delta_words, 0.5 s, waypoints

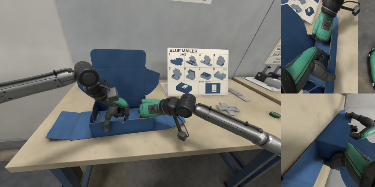R 40 354 399, -9 63 78, -98 9 -18, 0, tips 13 40 124, 17 52 125, 6 46 62, -10 43 56, -22 42 51. L -75 328 292, -11 97 -21, -70 -22 -68, 47, tips 15 -5 126, 16 -91 127, 6 -43 69, -10 -41 61, -22 -40 55. Base. Camera 377, 3 53 85, 100 -5 0

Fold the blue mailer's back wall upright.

R right 1 down 9 away 4 tipaway 0t506529486i506472484m500499502r500500500l501499501 L left 1 up 16 tipnear 1 open 9t500507499i500495498m500499505r500499503l500500503 B500500500
